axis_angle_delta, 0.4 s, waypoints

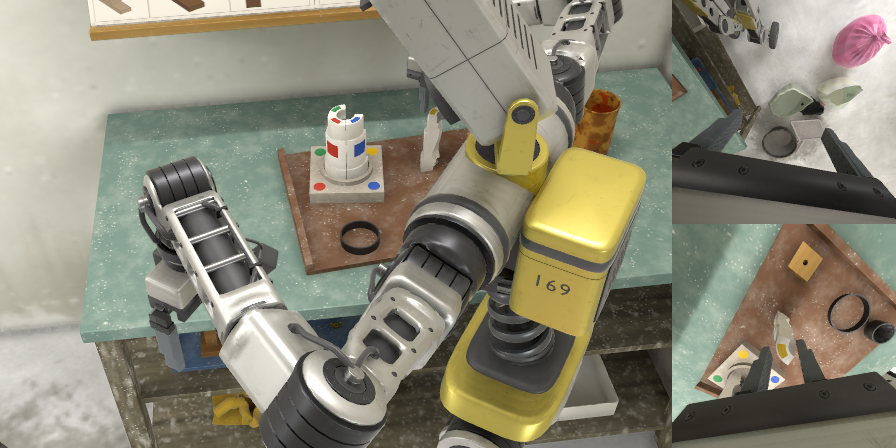R 347 -507 163, 0 0 -100, -100 2 0, 35. L 270 343 433, 0 0 -100, 0 100 0, 110. Base. Camera -193 820 1216, 36 -62 -70, -87 -49 -2

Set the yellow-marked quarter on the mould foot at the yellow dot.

right position: 0.0 0.0 -0.8; rotation: -0.31 0.14 -0.94 0.4; gripper: 1.3
left position: 0.0 0.0 0.0
base: 0.0 0.0 0.0
